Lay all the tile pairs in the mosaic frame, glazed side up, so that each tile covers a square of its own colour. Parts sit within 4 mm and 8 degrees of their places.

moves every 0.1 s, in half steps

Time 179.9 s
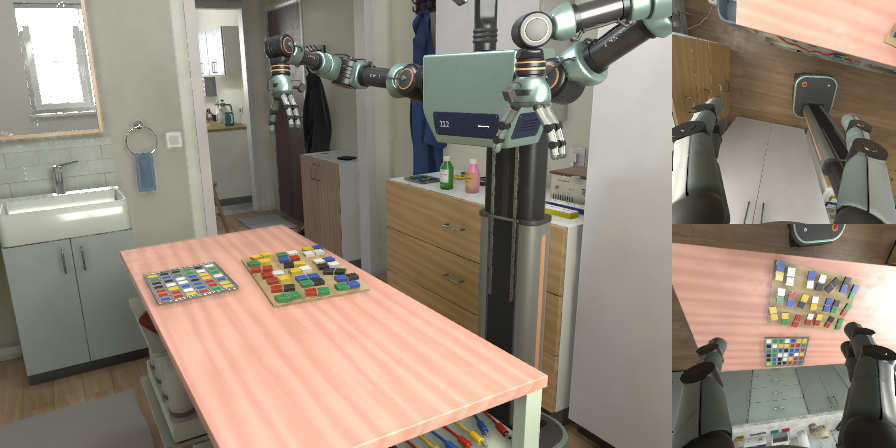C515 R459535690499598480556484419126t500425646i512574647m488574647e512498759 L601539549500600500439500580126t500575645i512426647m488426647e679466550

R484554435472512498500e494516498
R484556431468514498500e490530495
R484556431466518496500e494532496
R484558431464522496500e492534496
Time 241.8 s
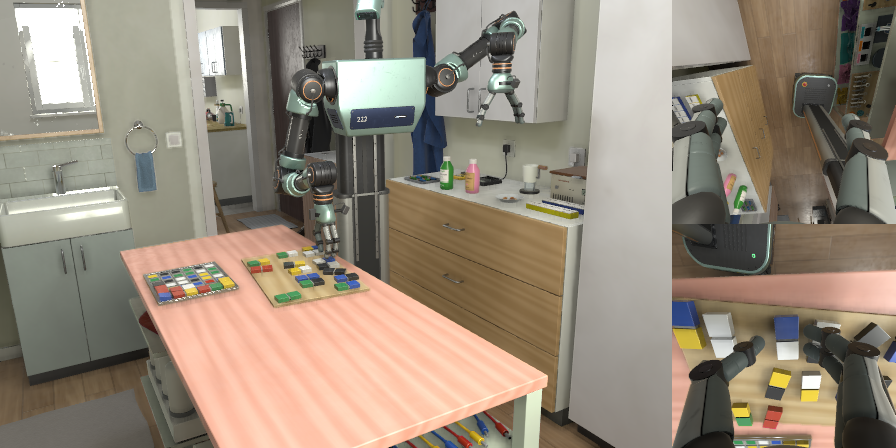C515 R490626659500600500548500412043t500470646i512529647m488529647e458585729 L632539712500600500405500470126t500575645i512426647m488426647e656465786

R500502504
hold
hold
hold
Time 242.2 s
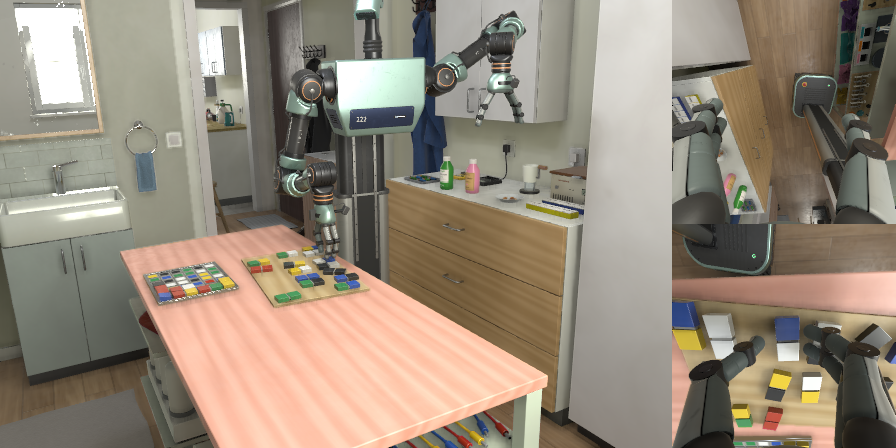C515 R490626659500600500548500412043t500470646i512529647m488529647e458585730 L631539712500600500405500470126t500575645i512426647m488426647e657465786

R500510500t500506500i500495500m500494500
R498520498
R498522500t500506500i500495500m500494500
R498516502t500506500i500495500m500494500
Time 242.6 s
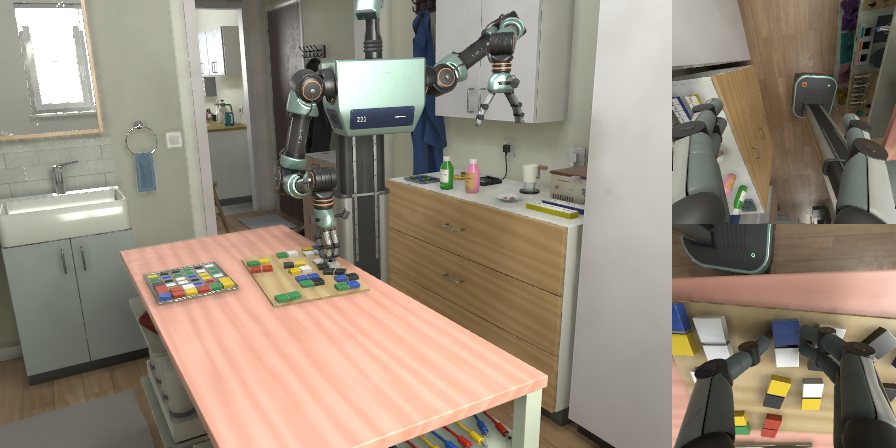C515 R490630659500600500548500412032t500476646i512524647m488524647e459585730 L631539712500600500405500470126t500575645i512426647m488426647e657465786

R500508502t500506500i500495500m500498500
Rt500506500i500495500m500500499
Rt500502499i500499499m500498499
Rt500504498i500497499m500495499
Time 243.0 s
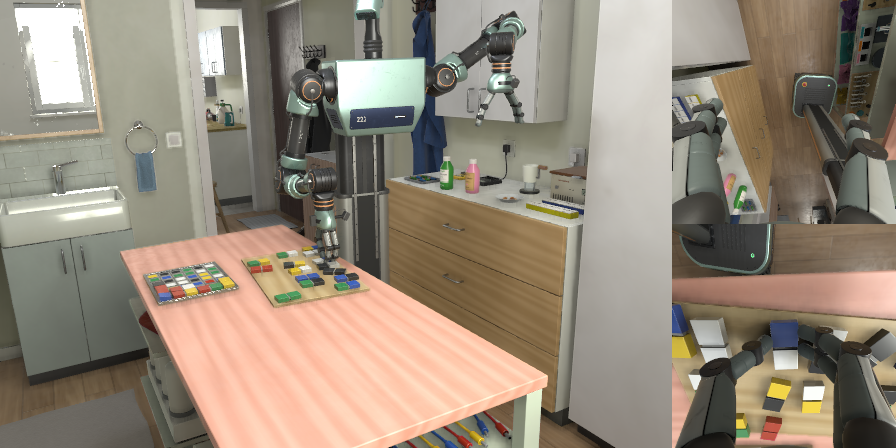C515 R490630659500600500548500412027t500479646i512523647m488523646e459585731 L631539712500600500405500470126t500575645i512426647m488426647e657466786

R498496500t500507497i500494498m500492498
R498490500t500509497i500493498m500491498
R496482502498502500500m500492498
R492476499498504500500m500493498
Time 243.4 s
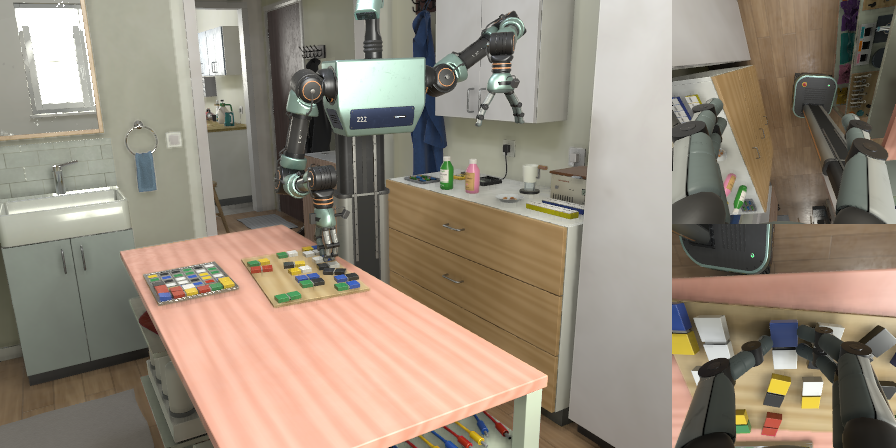C515 R490628659500600500547500412026t500479645i512522646m488521646e459585730 L631539712500600500405500470126t500575645i512426647m488426647e657466786

R470472492500518500500
R443474480500534500500
R416482471500548500500
R400490466500560500500
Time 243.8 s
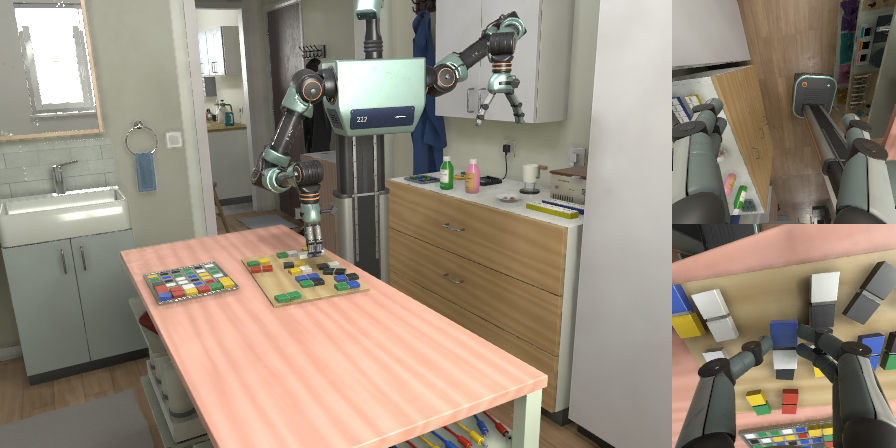C515 R477624654500600500523500403026t500479645i512522646m488521646e442579724 L632539712500600500405500470126t500575645i512426647m488426647e657466786

R388494461500566500500
R382496458500572498500
R375496456500576498500
R371496454500580498500
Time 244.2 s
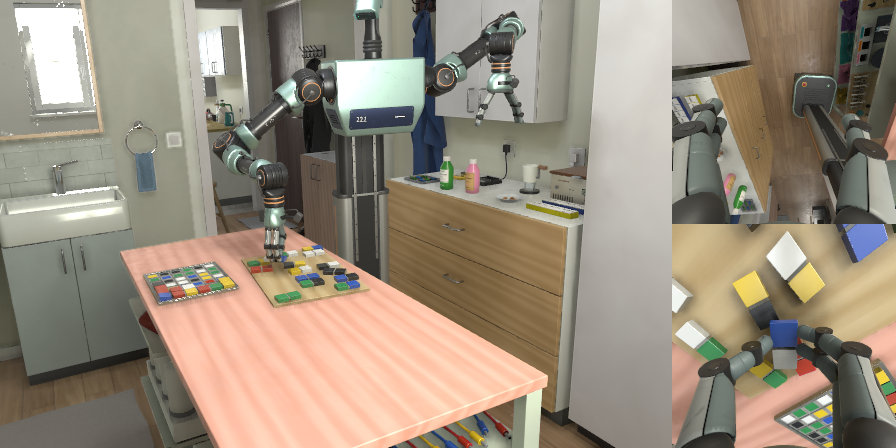C515 R452624645501600501471501404026t500479645i512522646m488521646e415555713 L631539712500600500405500470126t500575645i512426647m488426647e657466786

R363498451502584496500
R357500449504588496500
R365500451504584496500
R386502459502570498500
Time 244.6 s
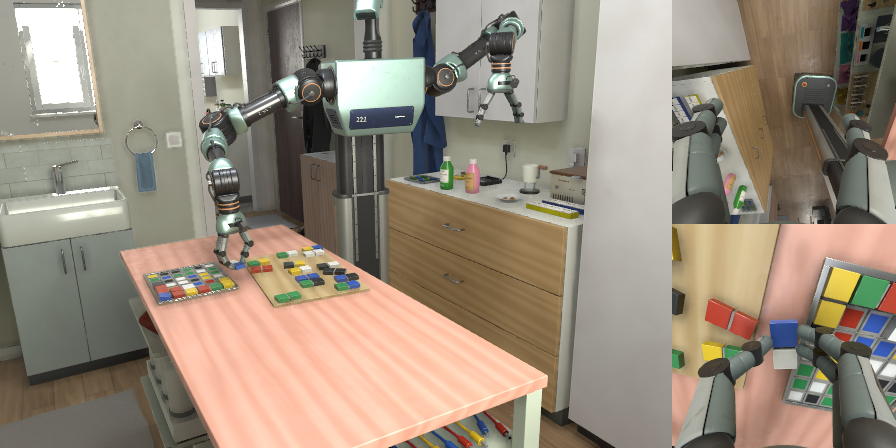C515 R423624634505600502421505439026t500479645i512522646m488521646e407537706 L631539712500600500405500469126t500575645i512426647m488426647e657466786

R416502471502552500500
R455502487502528502500
R482500497500512502500
R498498502500502502500
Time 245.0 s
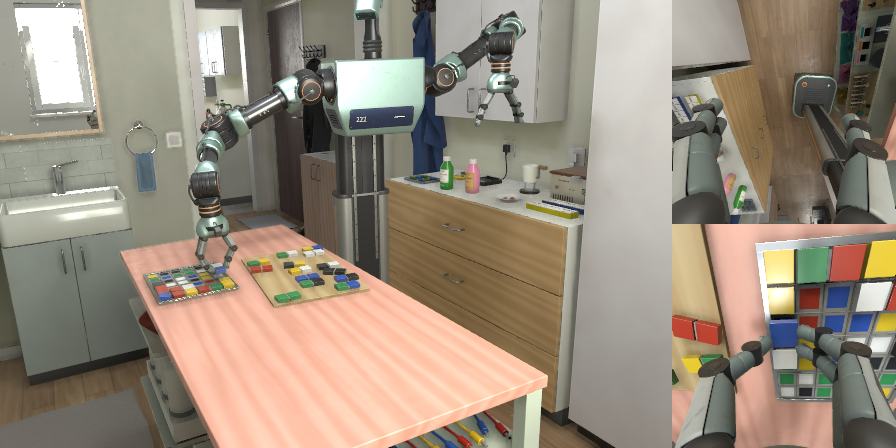C515 R415625631505600502411506455026t500479645i512522646m488521646e408540704 L631539712500600500405500470126t500575645i512426647m488426647e657466786

R500498502
hold
hold
hold
hold
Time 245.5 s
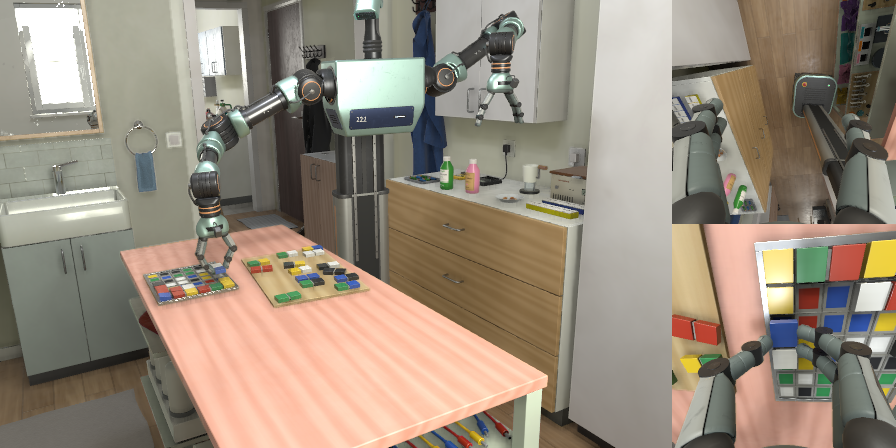C515 R415625631505600502411505454026t500479645i512522646m488521646e408540704 L631539712500600500405500470126t500575645i512426647m488426647e657466786

R504496504
hold
hold
R500498502
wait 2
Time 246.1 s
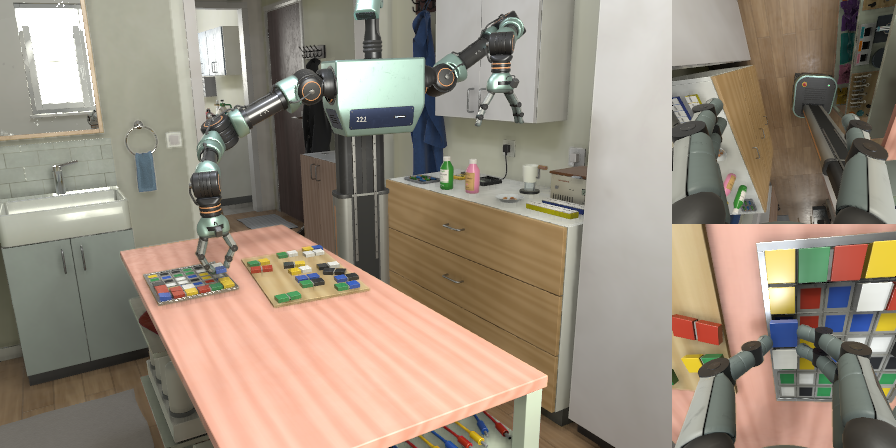C515 R415625631505600502411505454026t500479645i512522646m488521646e408540704 L631539712500600500405500470126t500575645i512426647m488426647e657466786

R500506502
R500518504
R500522504500498500500
R500518502
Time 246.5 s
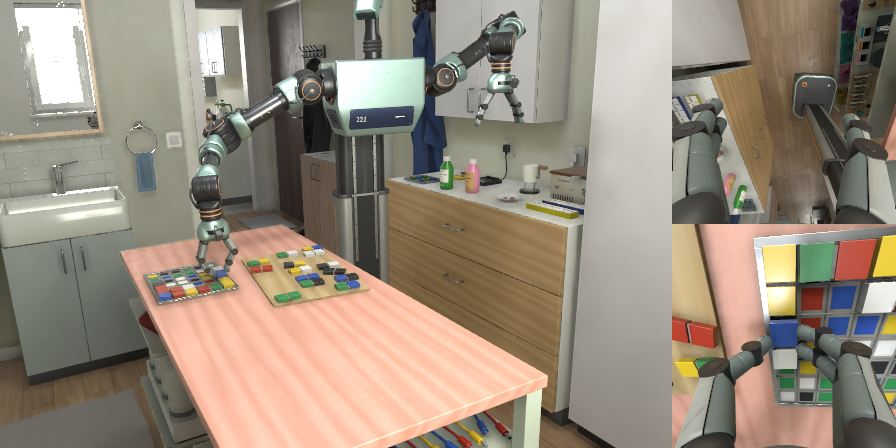C515 R415628631505600503412506454026t500479645i512522646m488521646e410543705 L631539712500600500405500470126t500575645i512426647m488426647e657466786

R500512502
hold
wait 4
R500496502
hold
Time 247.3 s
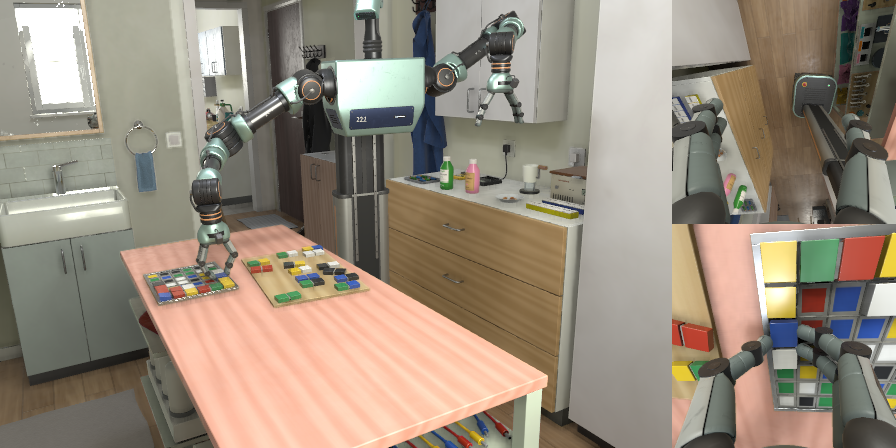C515 R415630631505600503412505453026t500479645i512522646m488521646e411545705 L631539712500600500405500470126t500575645i512426647m488426647e657466786

hold
R500498502
R500500502t500504498i500497499m500497499
Rt500499500i500501500m500501500
R500496502t500498500i500502500m500502500
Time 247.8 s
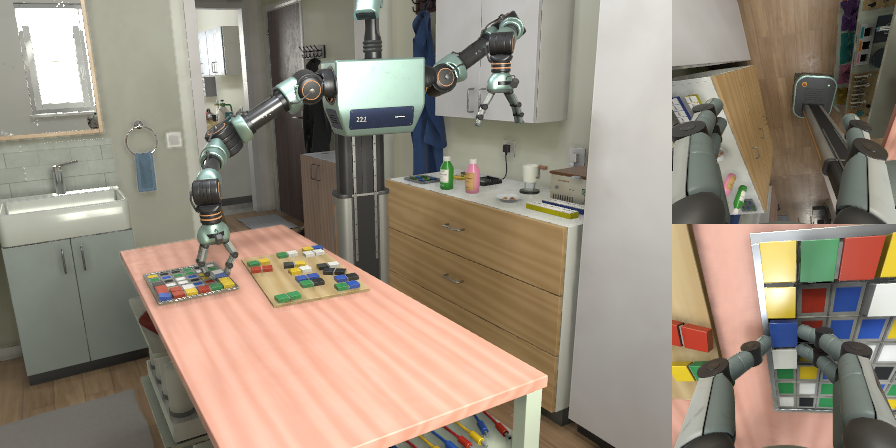C515 R415630631505600503412505453028t500478645i512523646m488522647e411545705 L631539712500600500405500470126t500575645i512426647m488426647e657466786

R500490502t500497500i500503500m500503500
R502480504t500496500i500504500m500504500
R508474506t500491500i500509500m500508500
R527472516498502500500t500484500i500516500m500516500
